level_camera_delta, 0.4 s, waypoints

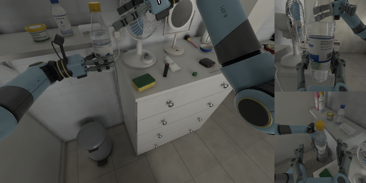R -56 103 388, -89 44 4, 5 1 100, 92. L -103 223 398, 92 -7 39, 39 0 -92, 55. Head -21 46. Camera 1334, 0 72 69, 100 0 0

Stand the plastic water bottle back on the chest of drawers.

R499498500500500501500 L500498500500500499491
